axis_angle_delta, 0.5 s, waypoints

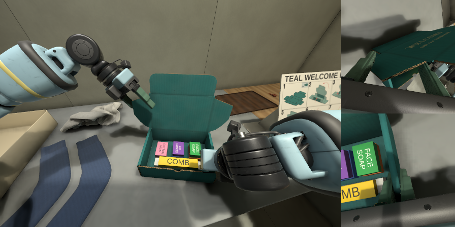R 441 -103 840, 47 2 -88, 3 -100 -1, 9. L 541 140 969, 1 -61 -79, -38 -73 56, 80. Base. Head 7 39. Camera 235 10 1199, 77 9 -63, 12 -99 0

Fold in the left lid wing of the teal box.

right position: 0.0 0.0 0.0; gripper: 0.7
left position: -0.9 -0.2 -0.1; rotation: -0.06 0.17 0.98 21.6; gripper: 6.0
base: 0.0 0.0 0.0
head: 0.1 0.0
